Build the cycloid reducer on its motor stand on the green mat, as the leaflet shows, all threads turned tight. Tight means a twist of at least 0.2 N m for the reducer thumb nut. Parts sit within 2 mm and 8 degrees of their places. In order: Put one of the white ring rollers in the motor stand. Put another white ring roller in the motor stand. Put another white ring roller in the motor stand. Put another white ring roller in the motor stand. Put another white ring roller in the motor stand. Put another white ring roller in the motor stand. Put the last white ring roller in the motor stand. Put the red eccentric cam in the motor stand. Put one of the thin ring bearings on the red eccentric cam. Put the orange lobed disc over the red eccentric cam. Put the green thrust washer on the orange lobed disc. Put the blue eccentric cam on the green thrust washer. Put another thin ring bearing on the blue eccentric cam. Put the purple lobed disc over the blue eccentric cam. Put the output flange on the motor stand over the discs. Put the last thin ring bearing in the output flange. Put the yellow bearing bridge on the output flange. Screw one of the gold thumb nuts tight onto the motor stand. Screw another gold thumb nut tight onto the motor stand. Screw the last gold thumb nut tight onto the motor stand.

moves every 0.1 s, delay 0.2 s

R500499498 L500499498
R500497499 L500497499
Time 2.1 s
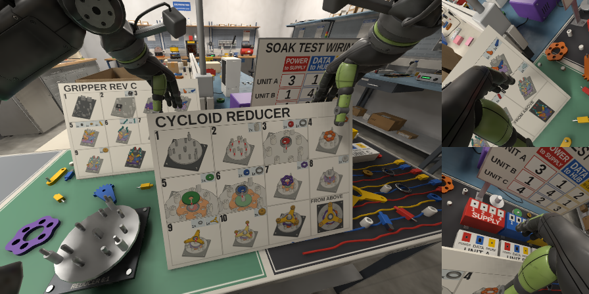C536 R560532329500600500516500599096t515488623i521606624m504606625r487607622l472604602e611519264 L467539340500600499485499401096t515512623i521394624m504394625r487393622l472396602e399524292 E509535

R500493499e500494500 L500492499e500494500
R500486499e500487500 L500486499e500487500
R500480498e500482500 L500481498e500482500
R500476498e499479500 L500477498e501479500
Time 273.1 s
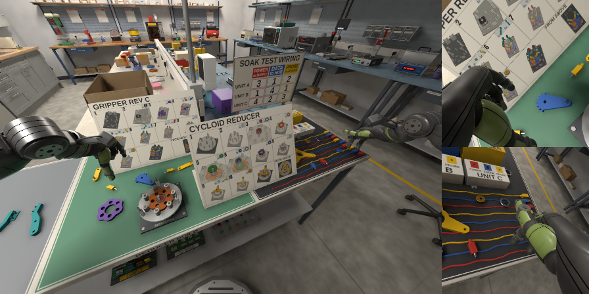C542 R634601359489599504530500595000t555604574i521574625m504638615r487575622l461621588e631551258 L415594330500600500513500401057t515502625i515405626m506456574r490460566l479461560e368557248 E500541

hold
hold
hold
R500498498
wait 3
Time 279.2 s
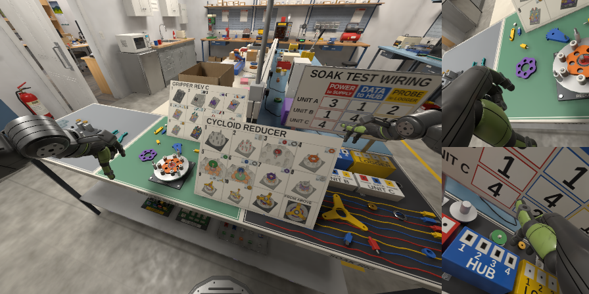C542 R630599365494598518531484594000t555604574i521574625m504606625r487574622l461621588e631552257 L415594331500600500514500401057t515502625i515405626m506456574r490460566l479461560e368557249 E500541

R494517510508499498500
R498518504
R501518503
R501517502499501500500
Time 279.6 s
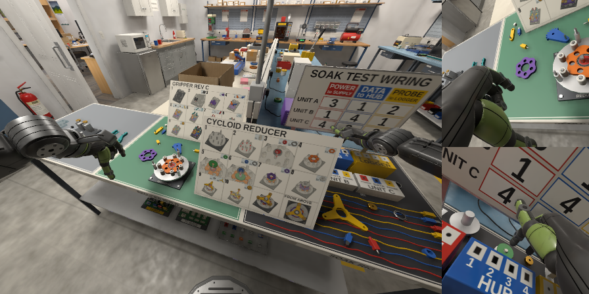C542 R628607372498594533529469591000t555604574i521574625m504606625r487574622l461621588e631555259 L415594331500600500514500401057t515502625i515405626m506456574r490460566l479461560e368557249 E500541

R501512501496501501500e496498509 Le500501500
R500507500495500502500e496496509
R500505500494500502500e496497508
R500506499493500502500e495498511
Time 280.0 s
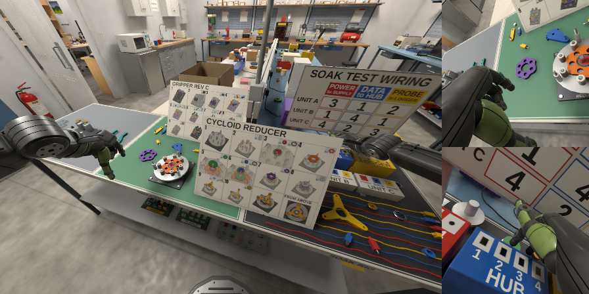C542 R628614374497596529530473591000t555604574i521574625m504606625r487574622l461621588e629556263 L415594331500600500514500401057t515502625i515405626m506456574r490460566l479461560e368557249 E500541

R500505500493500502500
R501506500494500502500
R501506502494500502500
R501506503494500502500
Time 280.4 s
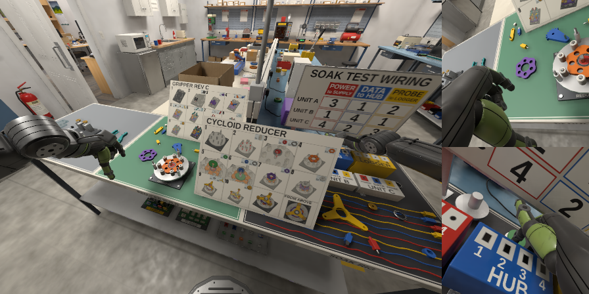C542 R628617374494598520530483594000t555604574i521574625m504606625r487574622l461622587e628555267 L415594331500600500514500401057t515502625i515405626m506456574r490460566l479461560e368557249 E500541

R500505504494500502500
R501504503495500501500
hold
R500500499
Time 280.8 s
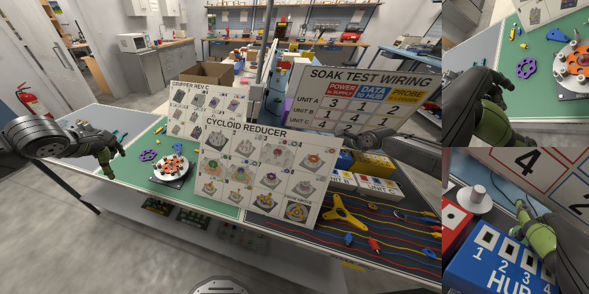C542 R628620375491599511531493595000t555604574i521574625m504606625r487574622l461622587e625555272 L415594331500600500514500401057t515502625i515405626m506456574r490460566l479461560e368557249 E500541

R500499499500500500500
hold
hold
Rm500509499
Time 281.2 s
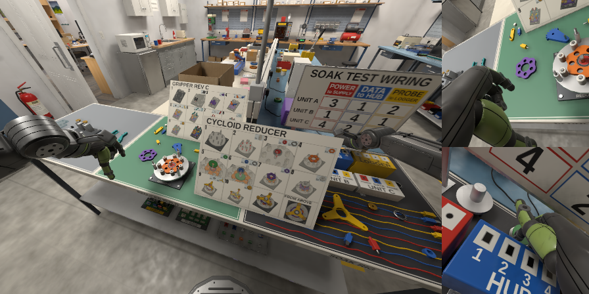C542 R629621375491599509531494595000t555604574i521574625m504606625r487574622l461622587e624556273 L415594330500600500514500401057t515502625i515405626m506456574r490460566l479461560e368557249 E500541

Rm500518495
Rm500518494
Rm500515494
Rm500510496
Rm500507498
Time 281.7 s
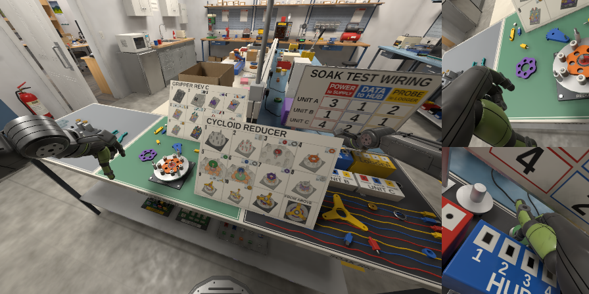C542 R629621375491599509531494595000t555604574i521574625m504622621r487574622l460622587e624556273 L415594331500600500514500401057t515502625i515405626m506456574r490460566l479461560e368557249 E500541

Rm500506498
Rm500505498
Rm500505498
hold
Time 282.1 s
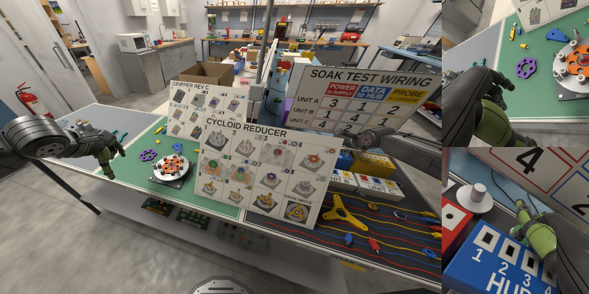C542 R629621375491599509531494595000t555604574i521574625m504634617r487574622l460622587e624556273 L415594331500600500514500401057t515502625i515405626m506456574r490460566l479461560e368557249 E500541

hold
R501504502497500501500
R503509505495500502500
R502510505
R501509503499500500500
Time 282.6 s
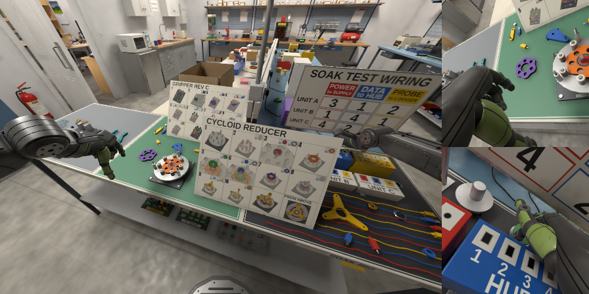C542 R629622376490599506531497595000t555604574i521574625m504638615r487574622l460622587e623556275 L415594331500600500514500401057t515502625i515405626m506456574r490460566l479461560e368557249 E500541

R500504501
hold
Rr500500499
hold
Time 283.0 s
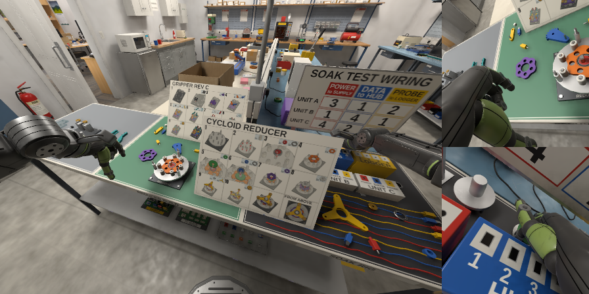C542 R630626377489599504531499595000t555604574i521574625m504638615r487574622l460622586e621559278 L415594330500600500514500401057t515502625i515405626m506456574r490460566l479461560e368557248 E500541

hold
Rm500494503
hold
Rm500495503
hold
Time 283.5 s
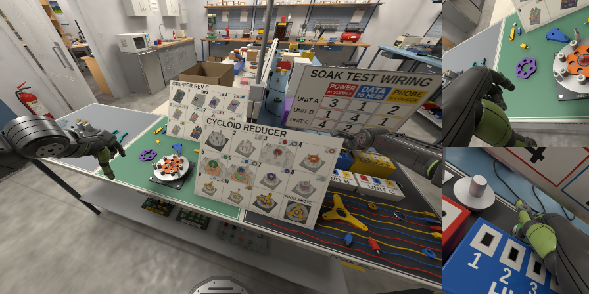C542 R630626377489599504531499595000t555604574i521574625m504635617r487574621l460622586e621559279 L415594330500600500514500401057t515502625i515405626m506456574r490460566l479461560e368557249 E500541

Rm500497502r500500501
hold
Rm499496502
Rr500501501 L500499499
hold
Rr500502500
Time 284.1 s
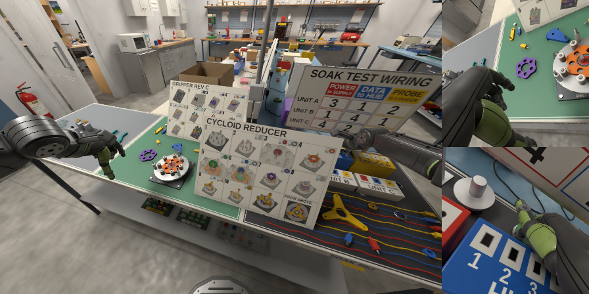C542 R630625377489599505531499595000t555604574i521574625m504632619r487574622l460622586e621559279 L415594330500600500514500401057t515502625i515405626m506456574r490460566l479461560e368557249 E500541

Rm500498501r500503499
Rm500498500r500503498
Rm500499500r501504498
Rm499500500r501502500
Rm500499501r501499501
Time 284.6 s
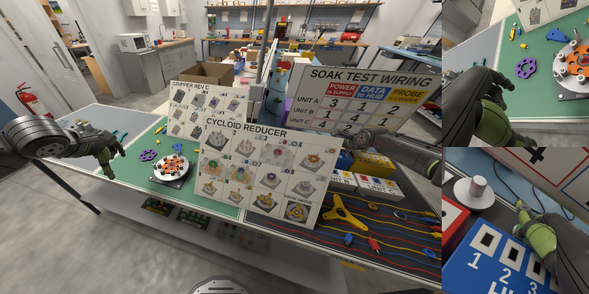C542 R630626377489599505531499595000t555604574i521574625m504631618r487574621l460622586e621559279 L415594330500600500514500401057t515502625i515405626m506456574r490460566l479461560e368557249 E500541

R499500499r500498501
Rm500499501r499498501
Rm500499501r499499501
hold
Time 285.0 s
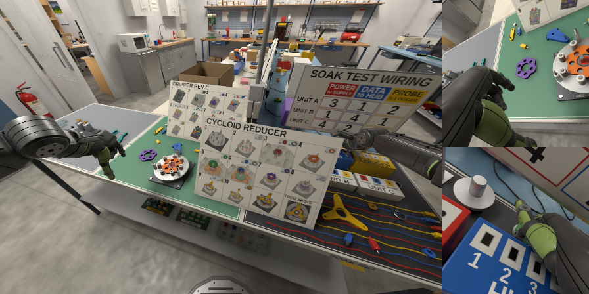C542 R630626377489599505531499595000t555604574i521574625m504632618r488574621l460622586e621559279 L415594331500600500514500401057t515502625i515405626m506456574r490460566l479461560e368557249 E500541

Rr499500500
Rm500498501r499502500
Rr500502500
Rm500496502r501503500
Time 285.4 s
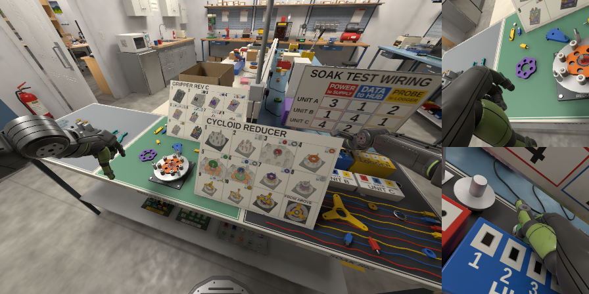C542 R630626377490599505531499595000t555604574i521574625m504632618r487573622l460622586e621559279 L415594331500600500514500401057t515502625i515405626m506456574r490460566l479461560e368557249 E500541

hold
hold
Rr501503500
hold
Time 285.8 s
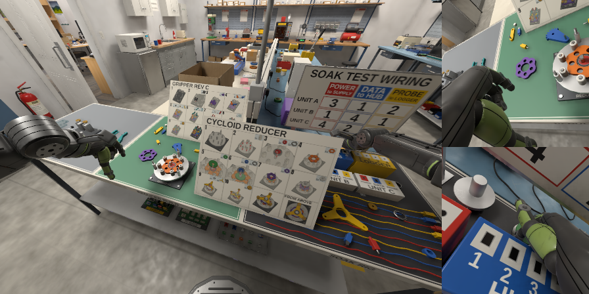C542 R630626377490599505531499595000t555604574i521574625m504632618r487574621l460622586e621559279 L415594331500600500514500401057t515502625i515405626m506456574r490460566l479461560e368557249 E500541

hold
hold
Rr499501501
hold
Rr499500501
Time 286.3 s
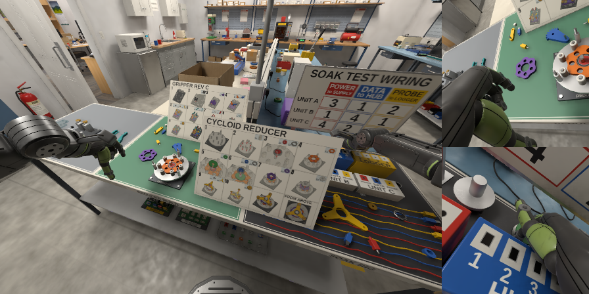C542 R630626378490599505531499595000t555604574i521574625m504632618r488574621l460622586e621559279 L415594331500600500514500401057t515502625i515405626m506456574r490460566l479461560e368557249 E500541

hold
hold
hold
Rm499497502r499501500
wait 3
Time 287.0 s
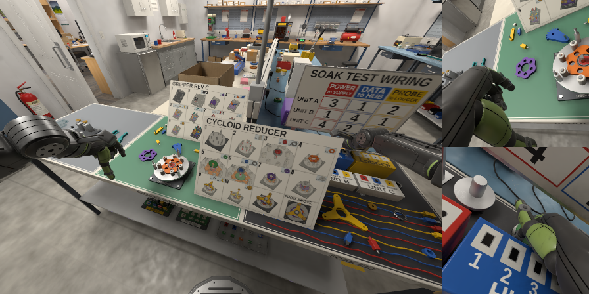C542 R630626378490599505531499595000t555604574i521574625m504631619r487574622l460622586e621559279 L415594331500600500514500401057t515502625i515405626m506456574r490460566l479461560e368557249 E500541

hold
R500498499
R500496499
R500494499
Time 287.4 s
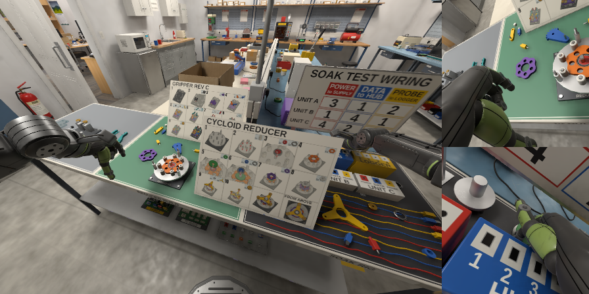C542 R630626378490599505531499595000t555604574i521574625m504631619r486574622l460622586e621559279 L415594331500600500514500401057t515502625i515405626m506456574r490460566l479461560e369557249 E500541

R500493499m499498501
Rm500498501r499500501
hold
hold
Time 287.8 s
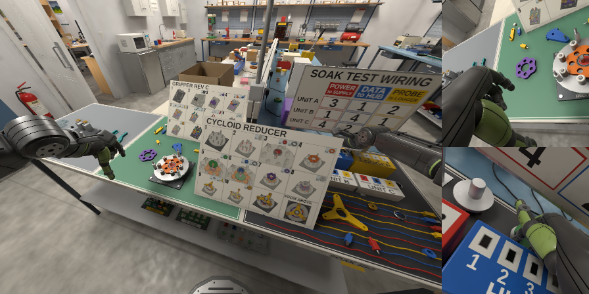C542 R630624377489599505531499595000t555604574i521574625m503629620r486575622l460622586e621558278 L415594330500600500514500401057t515502625i515405626m506456574r490460566l479461560e368557249 E500541

Rm501504498
hold
hold
Rm500502499
Rm500501499
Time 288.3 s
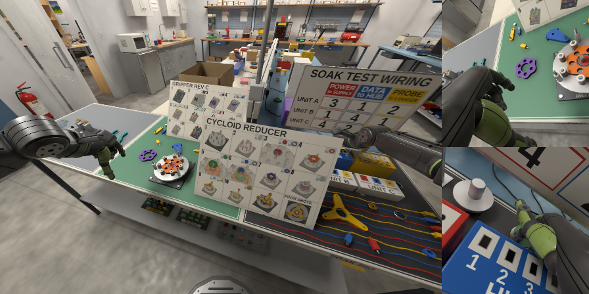C542 R630624377489599504531499595000t555604574i521574625m504631619r485575623l460622586e621558278 L415594330500600500514500401057t515502625i515405626m506456574r490460566l479461560e368557249 E500541

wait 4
R499501499
R499504499
R500505499
R500503499
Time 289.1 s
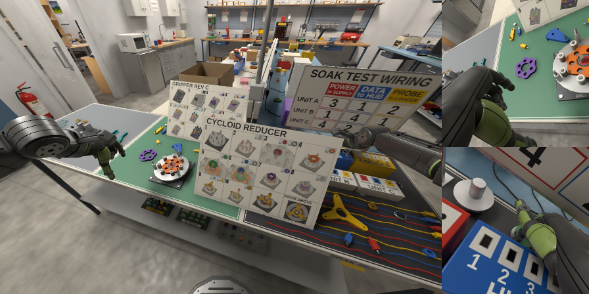C542 R629625377489599504531499595000t555604574i521574625m504633618r485575623l460622586e621558278 L415594330500600500514500401057t515502625i515405626m506456574r490460566l479461560e368557249 E500541

hold
hold
Rr499500500
hold
Rm500495503
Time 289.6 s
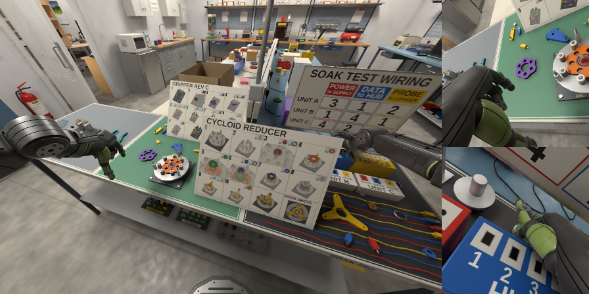C542 R630626377489599505531499595000t555604574i521574625m504633617r485574623l460622586e621559279 L415594331500600500514500401057t515502625i515405626m506456574r490460566l479461560e368557249 E500541

hold
Rm500495503
Rm500495503
Ri499502500m500495503r499500500
hold
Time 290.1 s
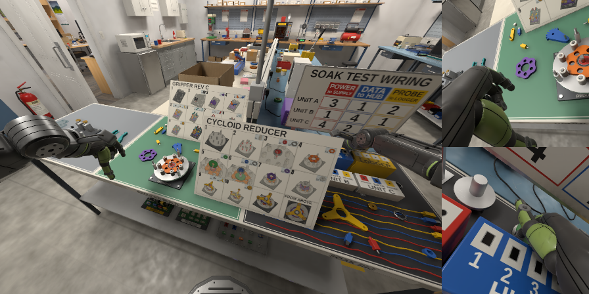C542 R630626377489599505531499595000t555604574i521573625m504631619r484574623l460622586e621559279 L415594331500600500514500401057t515502625i515405626m506456574r490460566l479461560e368557249 E500541

hold
Ri500503500
Ri501503500
Ri501504500
Ri502504500
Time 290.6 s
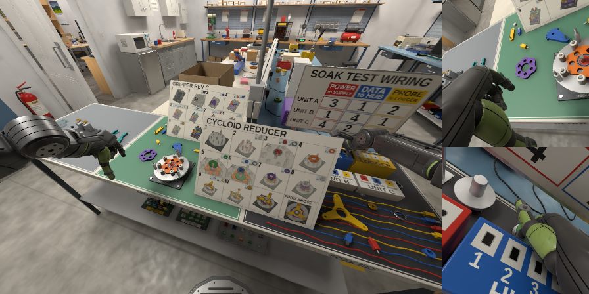C542 R630626378489599505531499595000t555604574i520573625m504630620r483574623l460622586e621559279 L415594331500600500514500401057t515502625i515405626m506456574r490460566l479461560e369557249 E500541

Ri501504501
hold
Ri499502501
Ri498502500
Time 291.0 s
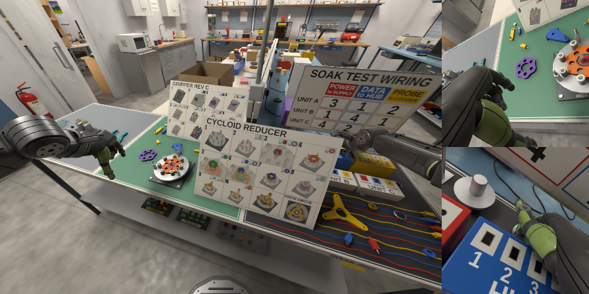C542 R630626377490599505531499595000t555604574i522574625m503630620r483574623l460622586e621559279 L415594331500600500514500401057t515502625i515405626m506456574r490460566l479461560e369557249 E500541

R500498499
R500496499
R500494499
R499493499
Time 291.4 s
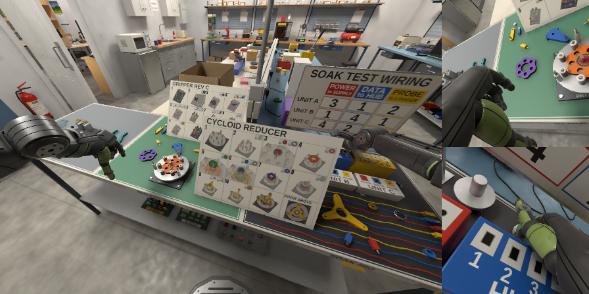C542 R630626377490599505531499595000t555604574i521573625m503630620r483574623l460622586e621559279 L415594331500600500514500401057t515502625i515405626m506456574r490460566l479461560e369557249 E500541

Ri500502500
R500497499i501501500m500497501
Ri502501500m500496502
Ri502500500
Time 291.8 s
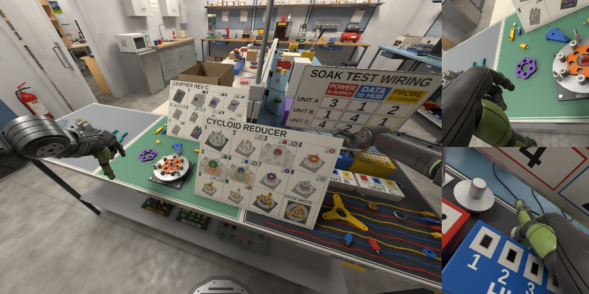C542 R629624377489599505531499595000t555604574i520574625m504628621r483574623l460622586e621558278 L415594330500600500514500401057t515502625i515405626m506456574r490460566l479461560e368557249 E500541

Rm500496502
hold
Ri498501500m500496502
hold
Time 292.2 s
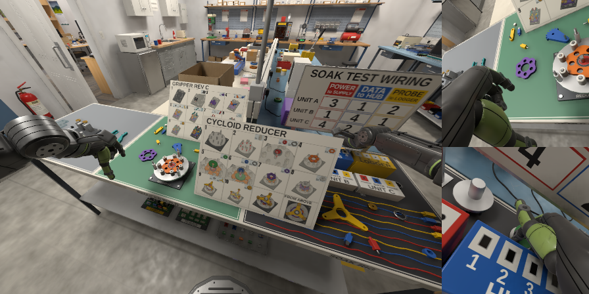C542 R630624377489599504531499595000t555604574i522573625m503626622r483574623l460622586e621558278 L415594330500600500514500401057t515502625i515405626m506456574r490460566l479461560e368557249 E500541

hold
Ri499502501
hold
Ri500503501
